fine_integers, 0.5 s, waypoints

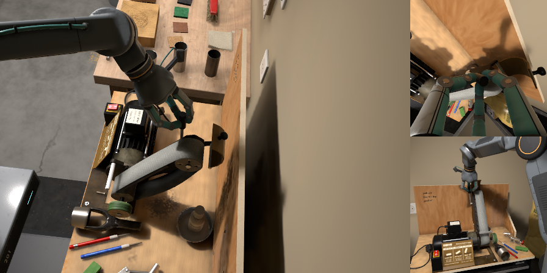R 591 211 354, 56 -9 -83, 29 -91 29, 11, tips 0 -12 145, 15 7 149, -9 7 144. Camera 604 -269 1015, 6 55 -83, 99 8 12
59118,21100,35444,27688,5473,8190,1114,0,-1246,14474,1521,685,14904,-918,704,14418

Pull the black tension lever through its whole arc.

61107,21200,35467,28031,5520,7685,1888,100,834,13239,-2366,-982,11573,1596,-978,12456
